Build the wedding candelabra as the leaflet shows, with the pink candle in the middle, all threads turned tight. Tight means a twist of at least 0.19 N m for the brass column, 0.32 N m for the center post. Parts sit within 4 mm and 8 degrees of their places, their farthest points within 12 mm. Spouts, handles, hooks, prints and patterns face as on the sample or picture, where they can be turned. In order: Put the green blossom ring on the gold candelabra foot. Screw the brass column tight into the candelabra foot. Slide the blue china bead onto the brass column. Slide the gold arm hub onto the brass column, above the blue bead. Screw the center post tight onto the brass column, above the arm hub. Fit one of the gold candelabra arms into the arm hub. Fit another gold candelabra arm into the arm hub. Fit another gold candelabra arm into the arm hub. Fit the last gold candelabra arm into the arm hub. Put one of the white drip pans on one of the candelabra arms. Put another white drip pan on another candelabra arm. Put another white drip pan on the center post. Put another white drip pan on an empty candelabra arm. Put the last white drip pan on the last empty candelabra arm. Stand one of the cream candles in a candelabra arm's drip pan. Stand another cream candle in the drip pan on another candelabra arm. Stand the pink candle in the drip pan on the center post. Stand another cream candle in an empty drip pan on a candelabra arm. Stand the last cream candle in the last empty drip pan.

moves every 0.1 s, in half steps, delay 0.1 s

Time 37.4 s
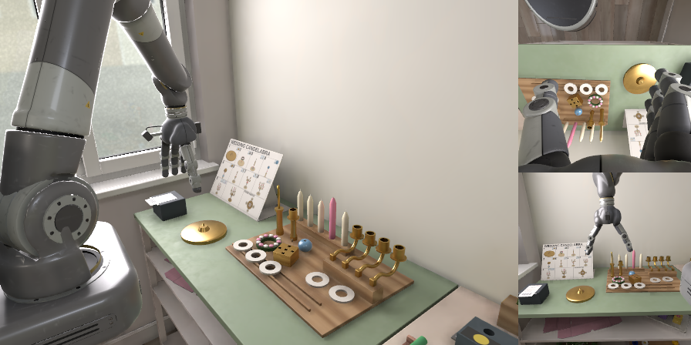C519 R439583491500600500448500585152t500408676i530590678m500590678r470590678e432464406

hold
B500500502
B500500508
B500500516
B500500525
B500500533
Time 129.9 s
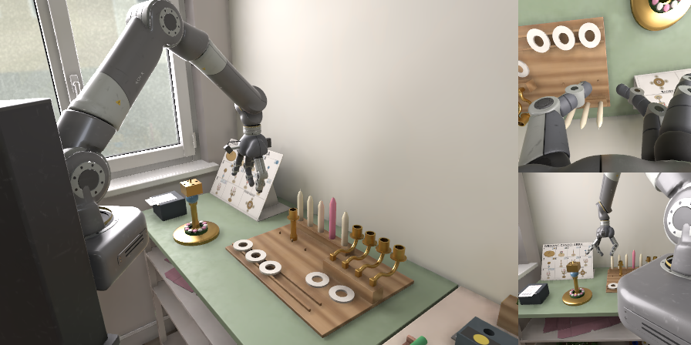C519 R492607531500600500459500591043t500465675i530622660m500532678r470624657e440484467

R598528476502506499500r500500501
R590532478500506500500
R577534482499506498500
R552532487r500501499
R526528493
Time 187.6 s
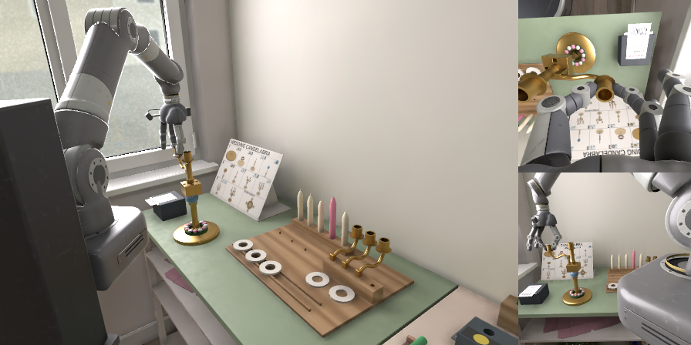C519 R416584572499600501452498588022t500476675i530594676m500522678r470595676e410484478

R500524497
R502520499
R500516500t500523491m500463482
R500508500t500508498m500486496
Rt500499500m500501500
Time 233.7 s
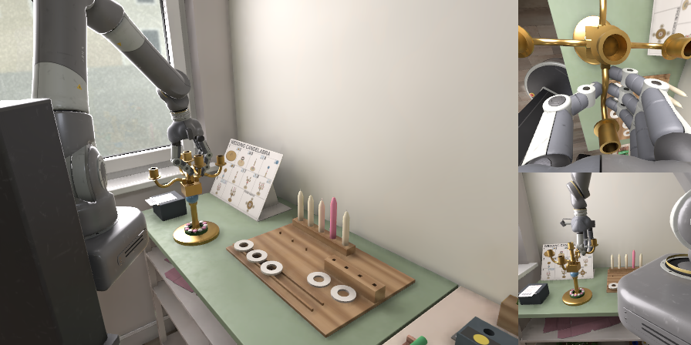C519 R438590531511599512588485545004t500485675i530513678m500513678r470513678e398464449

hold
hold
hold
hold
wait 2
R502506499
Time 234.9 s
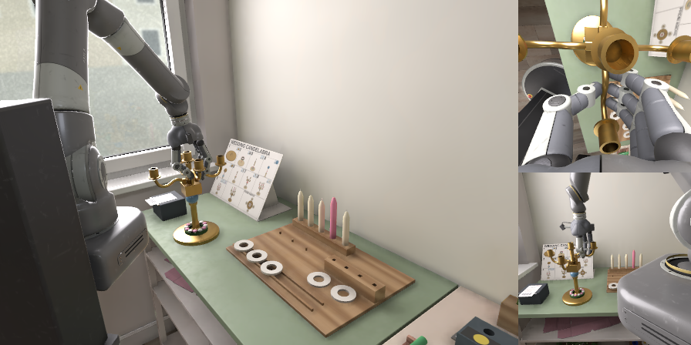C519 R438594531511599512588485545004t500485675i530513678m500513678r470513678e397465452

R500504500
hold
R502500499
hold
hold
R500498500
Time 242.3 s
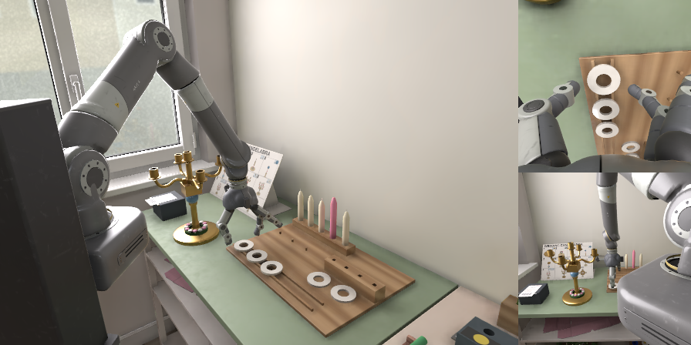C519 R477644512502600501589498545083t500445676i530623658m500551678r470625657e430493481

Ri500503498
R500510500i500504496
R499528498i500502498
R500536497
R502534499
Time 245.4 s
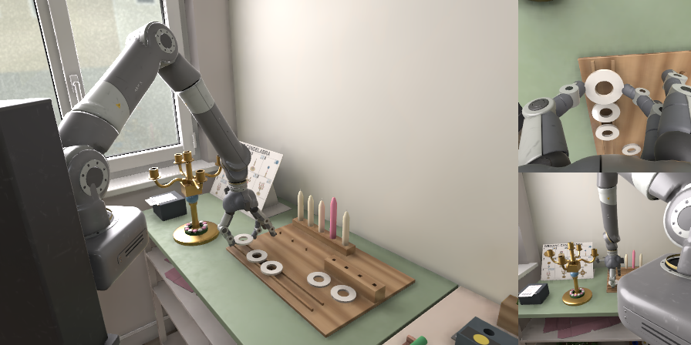C519 R477644512503600501589497545060t500456676i530599675m500540678r470599675e430492480

R500396500
R500396500r500497501
R499396498
R498394501
R495396507
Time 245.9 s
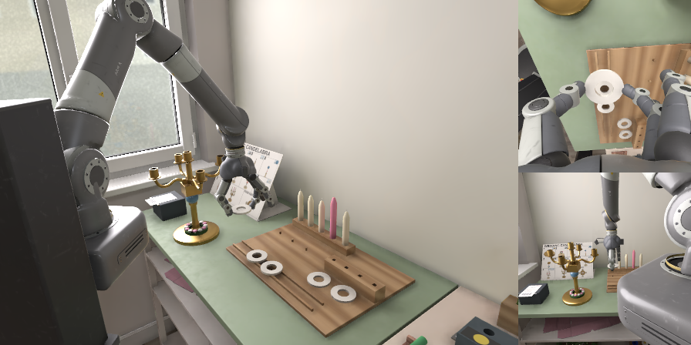C519 R477616512503600502589497545060t500456676i530598676m500540678r470595676e420477468

R488398513
R479402521
R466408534
R455416546
R446428557
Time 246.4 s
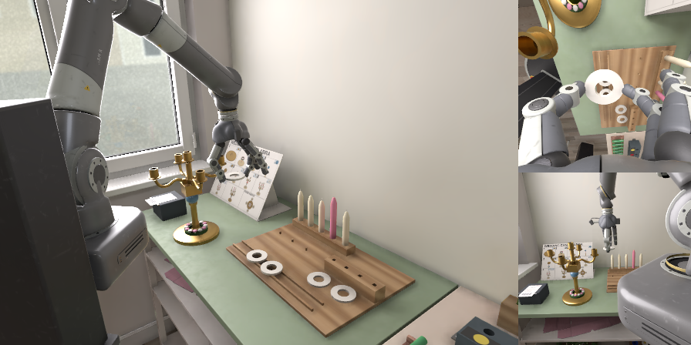C519 R472588516503600502589497545060t500456676i530598676m500540678r470595676e412467455

R440440562
R435450566
R432458569
R429466571499500498500
R428474573e469520532
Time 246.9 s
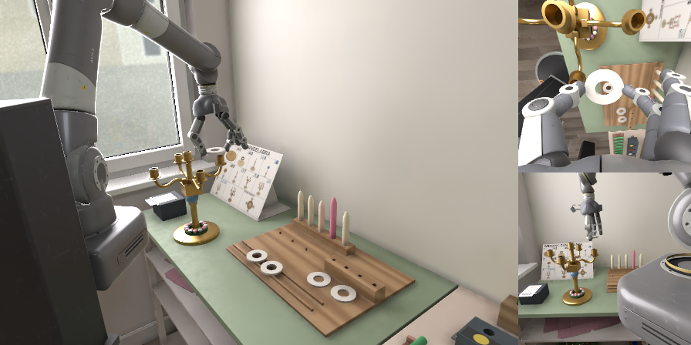C519 R456572533503600501589497545060t500456676i530598676m500540678r470595676e405466455

R428486573
R426498574
R429510574
R428518573500500500500
R428526573
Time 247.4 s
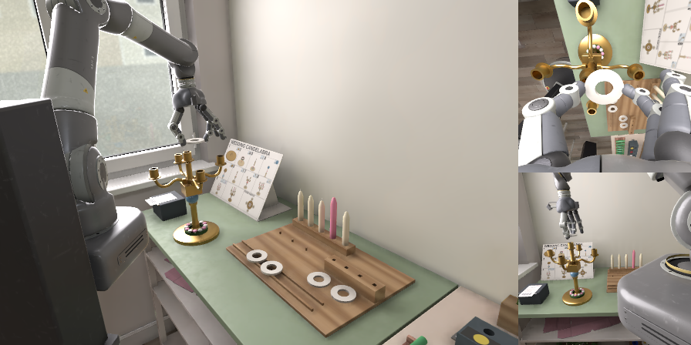C519 R436569553504600500589497545060t500456676i530598676m500540678r470595676e398473465

R431532570
R438540563500500500500
R448544553
R468540530
R488530510
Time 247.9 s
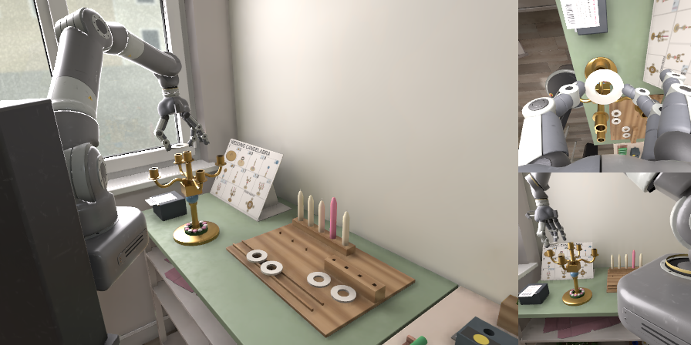C519 R418579571504600498589497545060t500456676i530598676m500540678r470595676e392486479

R500516500
hold
R500502500
hold
hold
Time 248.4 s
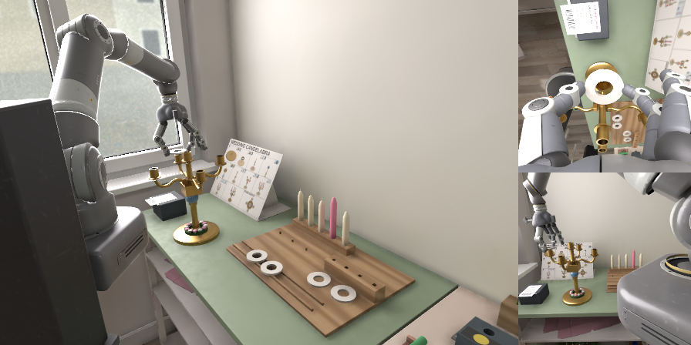C519 R416583573504600499589497545060t500456676i530598676m500540678r470595676e391488481

R500506500
R500514500
R500518500
R500514500
R499508498
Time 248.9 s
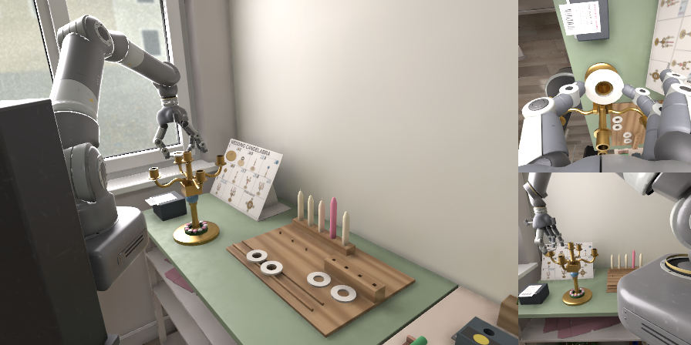C519 R416586573504600499589497545060t500456676i530598676m500540678r470595676e391489481

hold
hold
hold
R502512499
R502524499
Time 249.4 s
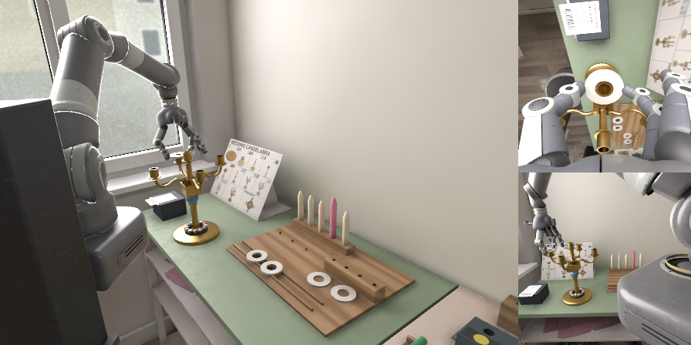C519 R416587573504600499589497545060t500456676i530598676m500540678r470595676e391489481

R500528500
R500520500t500508499m500488498
R500510500t500503500m500496500
Rt500499500m500501500
Rt500498500m500502500
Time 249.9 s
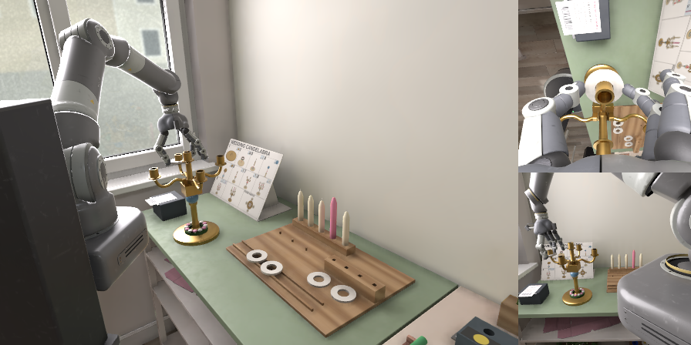C519 R416592573504600499589497545061t500456676i530598676m500541678r470595676e391491483

Rt500497500m500503500
Rt500496500m500503500
Rt500492500i500513492m500508500r500514492
Rt500494500i500516490r500520489
Ri500516490r500520488
Ri500515489r500516489
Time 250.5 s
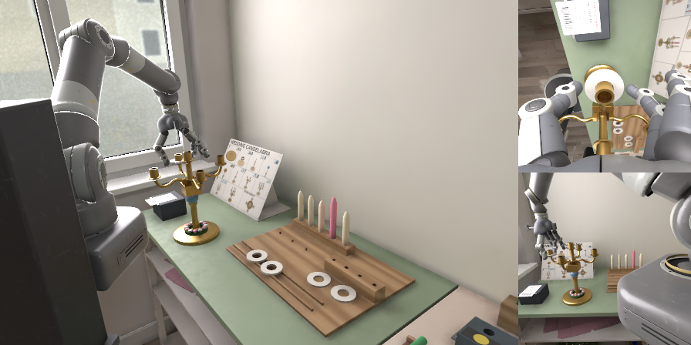C519 R416592573504600499589497545076t500449676i530607670m500549678r470607670e391491483

Ri500511491r500510492
Ri500508493r500506495
Rr500502498
Rr500504496
hold
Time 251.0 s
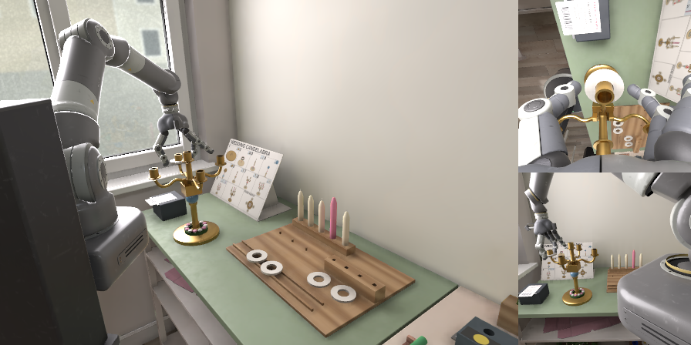C519 R416592573504600499589497545079t500448676i530624657m500550678r470622660e391491483

R500496500r500504496
R500480500r500505496
R502460499
R502436499r500502498
R503422492t500498500m500502500
R514432464
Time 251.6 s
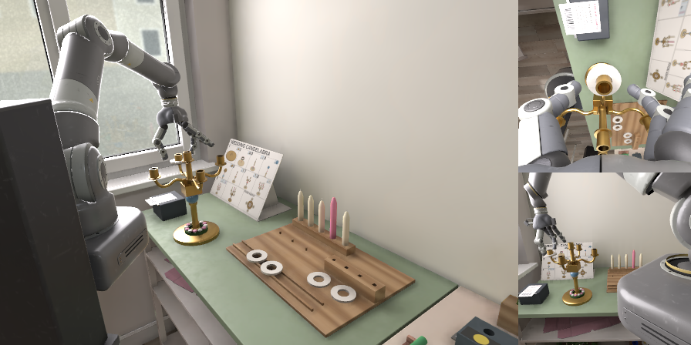C519 R416584573504600500589497545079t500448676i530624657m500550678r470625657e391488480

R531454434
R542482417
R545506408
R542522408500500500500
R541528409
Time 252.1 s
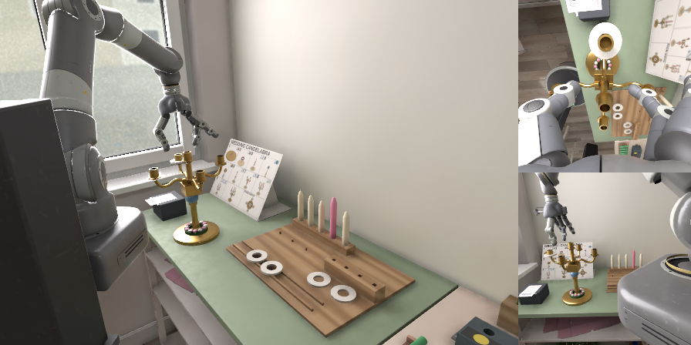C519 R424575555504600500589496545082t500446676i530624657m500552678r470624657e394474466

R542528408498500501500
R544528410e512472456
R546528413
R548530414
R554530419500500500500
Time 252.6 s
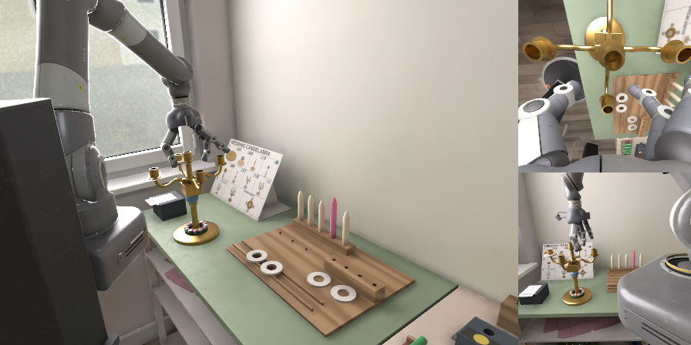C519 R436582530503600501589497545082t500446676i530624657m500552678r470624657e398465452

R561532424
R569534430
R574536439
R582538448
R586538455
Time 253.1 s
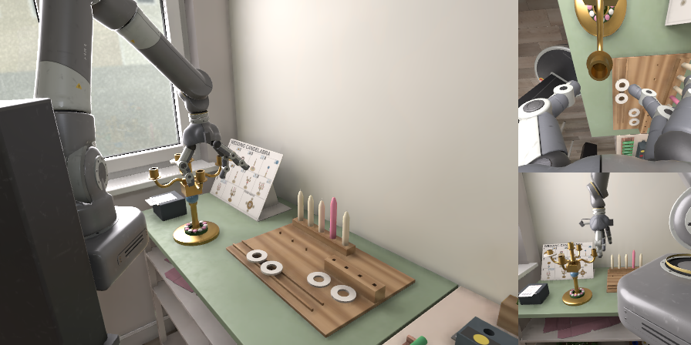C519 R454592510503600501589497545082t500446676i530624657m500552678r470624657e405462447

R587540460500500500500
R586542465
R582552467
R575564470
R559578476
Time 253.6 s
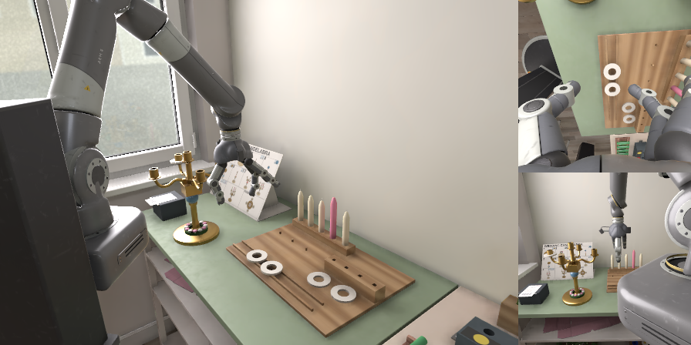C519 R477604499502600501589498545082t500446676i530624657m500552678r470624657e417468456

R544588481
R528596489
R515598495
R504596499
R500586500
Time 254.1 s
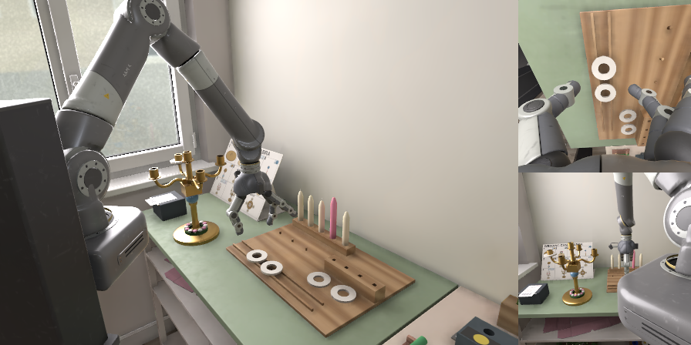C519 R489629495502600500589498545082t500446676i530624657m500552678r470624657e433481468

R497564500e528538523
R497540503503500500500e516526515
R497518503e510512505
Re504502499
R500500500500500500500
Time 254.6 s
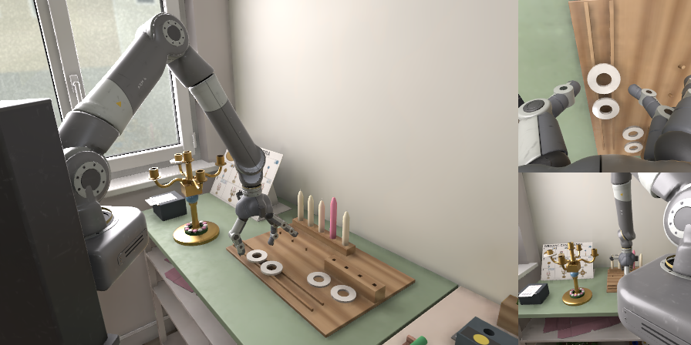C519 R489644495502600501589498545082t500446676i530624657m500552678r470624657e440491474

hold
R498502501
R498518501
R500536500
R500538500
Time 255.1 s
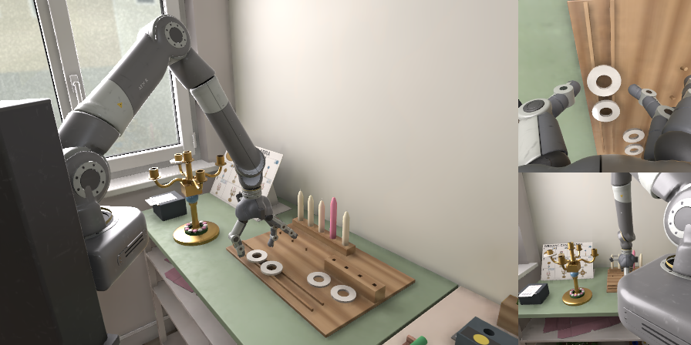C519 R488647495502600501589498545082t500446676i530624657m500552678r470624657e441492475

R500530500
R499516498
hold
hold
Rt500504500m500496500
Rt500505500m500495500
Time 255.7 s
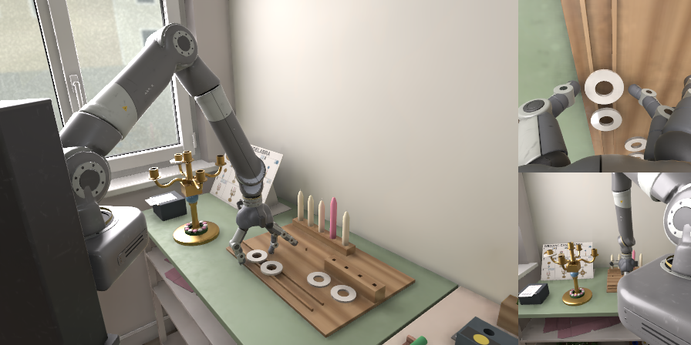C519 R488652495502600501589498545082t500446676i530624657m500552678r470624657e444496476

Rt500505500m500495500
Rt500505500m500495500
Rt500505500m500495500
Rt500505500m500495500
Rt500505500m500495500
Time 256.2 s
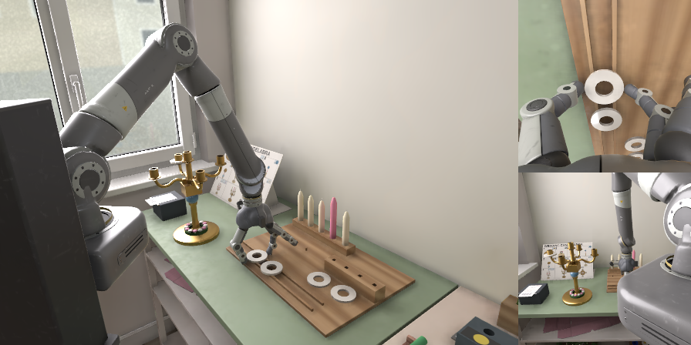C519 R488652495502600501589498545068t500453676i530624657m500544678r470624657e444496476

Rt500505500m500495500
Rt500501500m500499500
Rt500504500i500499502m500493499r500498502
Rt500507499i500495505m500487498r500493506
Rt500510498i500493506m500484496r500493506
Ri500492506m500485497r500492506
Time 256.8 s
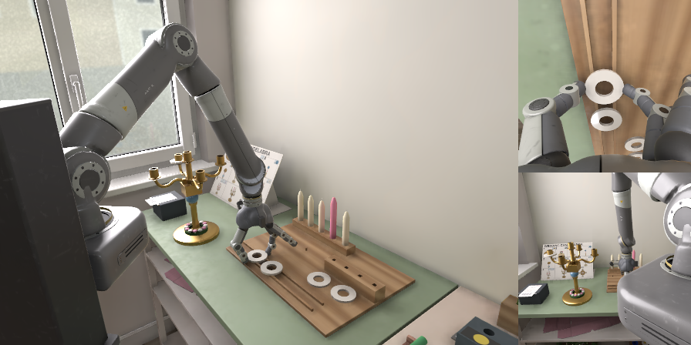C519 R488652495502600501589498545061t500456676i530622660m500540678r470620661e444496476

Rt500511498i500492506m500484497r500492506
Ri500492506r500492506
Ri500492505r500492505
Ri500492505r500492505
R500496500i500492505r500493504
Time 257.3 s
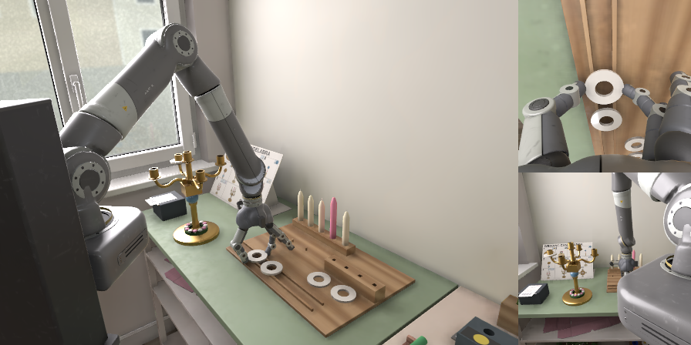C519 R488652495502600501589498545060t500457676i530608669m500540678r470608670e444496476

R500482500i500492505r500492504
R496462501
R488436505500504500500i500496502r500494503
R478416508500506500500r500494503
R472406513500508500500
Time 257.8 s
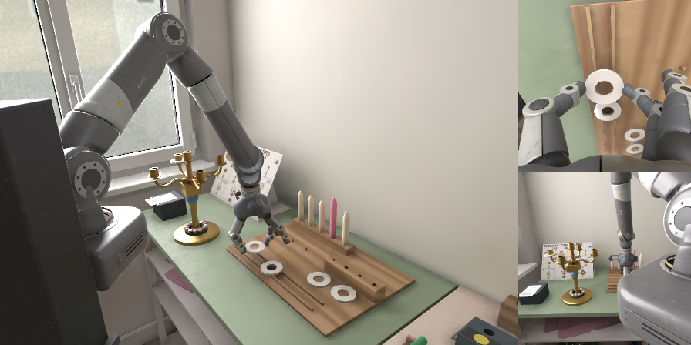C519 R487642495502600501590497544060t500457676i530599675m500540678r470598675e439490474

R468404515500510500500i500498500
R465402514498510501500
R463402516498510501500i500497501
R463404516497510500500
R463404516497510500500
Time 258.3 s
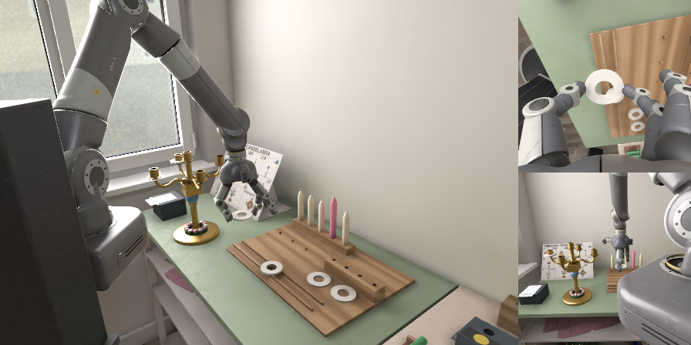C519 R477615499503600502594497535060t500457676i530596676m500540678r470595677e421474464

R465404517498510501500
R463404516498510501500
R458406518500512500500
R447412524500514500500
R435426529498518501500
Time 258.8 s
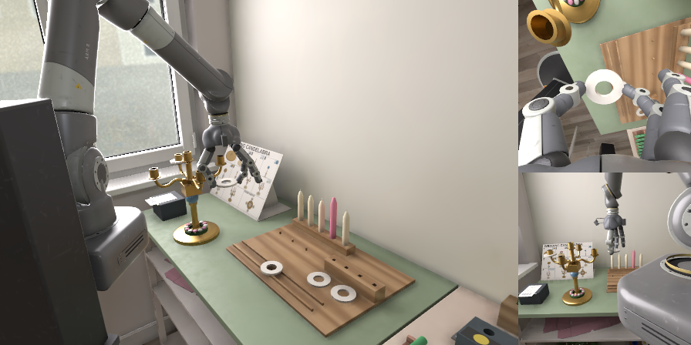C519 R466589504503600502597497525060t500457676i530595676m500540678r470595677e408463448

R425440535498522501500
R415456539500524500500
R408472540500526500500
R406486541500526500500
R406496544500526500500
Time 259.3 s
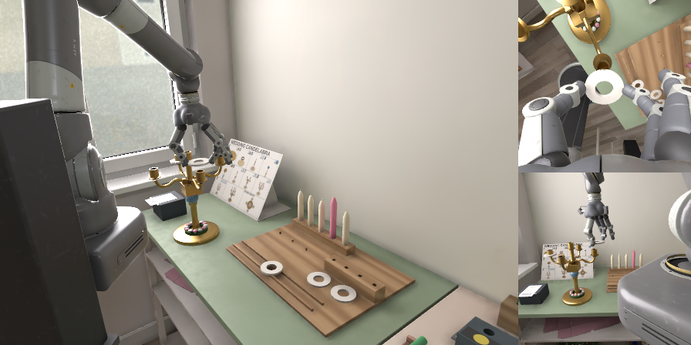C519 R444576514503600501600496502060t500457676i530595676m500540678r470595677e401459437

R405500542498526501500
R403502541500526500500e460508518
R402504542501526502500
R403506541501526502500
R415514539500526500500
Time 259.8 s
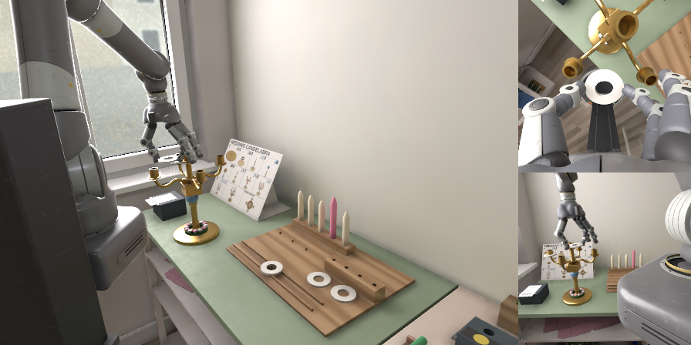C519 R417576525504600500597496477060t500457676i530595676m500540678r470595677e391461441

R428522533500522500500
R453528519501512502500
R482526507503504500500
R497516500
R500506500
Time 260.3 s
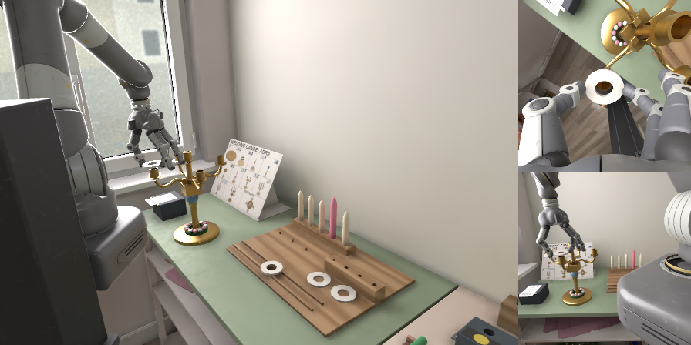C519 R404583531504600500593496464060t500457676i530595676m500540678r470595677e383465447

hold
hold
hold
hold
R502508499500500503500
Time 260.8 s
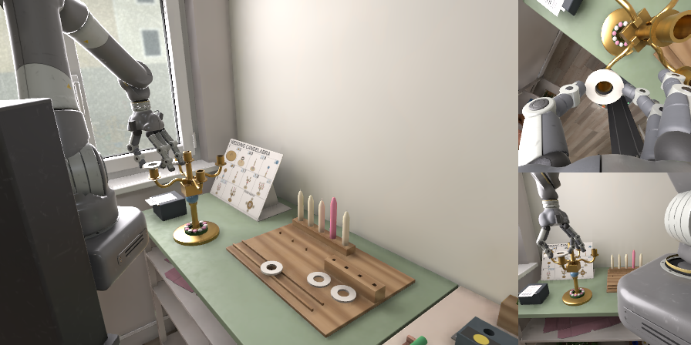C519 R404583531504600500593496464060t500457676i530595676m500540678r470595677e383465447

R502518499
R502518499
R502514499
hold
hold
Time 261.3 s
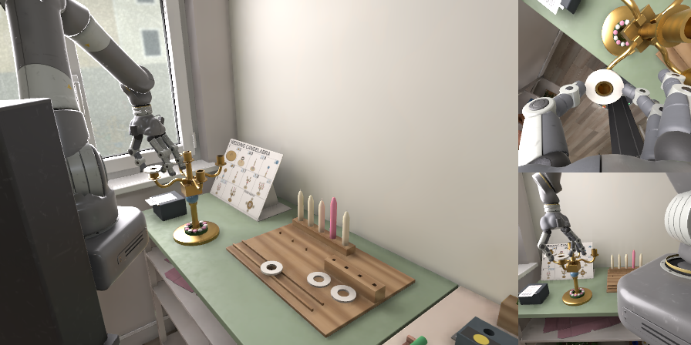C519 R404587531503600500593497464060t500457676i530595676m500540678r470595677e382466449

hold
hold
R500514500
R500526500
R501526502
R500520500t500508499m500488498
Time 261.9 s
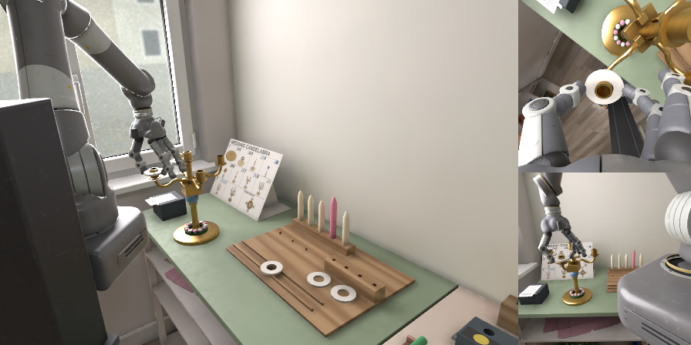C519 R404590531503600500593497464060t500457676i530595676m500540678r470595677e382467450

R502510499t500503500m500496500
Rt500499500m500501500
R500500500t500498500m500502500
Rt500497500m500503500
Rt500496500m500503500
